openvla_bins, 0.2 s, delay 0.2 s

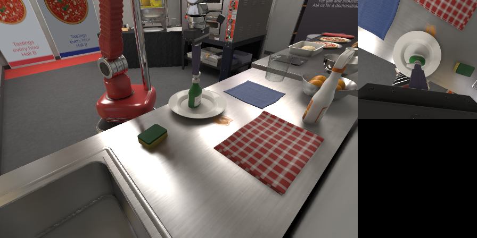R 71 -200 712, 3 81 59, -52 52 -68, 0. Camera 433, -2 -81 -59

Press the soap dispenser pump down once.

128 118 121 128 128 128 0
